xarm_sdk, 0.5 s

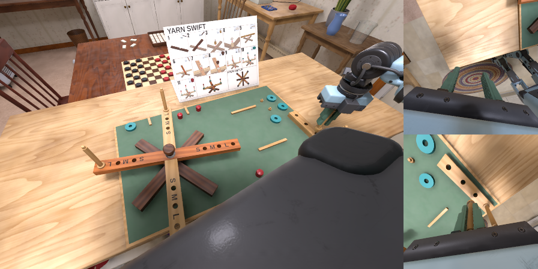R 300 -584 905, 1 0 -100, -62 -78 -1, 11. L 415 354 1065, 0 0 -100, -63 -77 0, 50. Base. Head -30 51. Camera 177 -38 1309, 54 -32 -78, -51 -86 0
right.set_servo_cartesian([299.9, -583.8, 904.8, -179.7, -0.4, -38.5])
right.set_gripper_position(87)
left.set_servo_cartesian([415.0, 353.9, 1065.2, -180.0, -0.1, -39.3])
left.set_gripper_position(390)
base.move(0.0, 0.0, 0.0)
head.move(-30.3, 51.3)

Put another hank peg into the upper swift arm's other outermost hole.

right.set_servo_cartesian([330.0, -477.4, 937.8, -179.7, -0.2, -38.5])
right.set_gripper_position(2)
left.set_servo_cartesian([415.2, 354.1, 1065.2, -180.0, -0.1, -39.3])
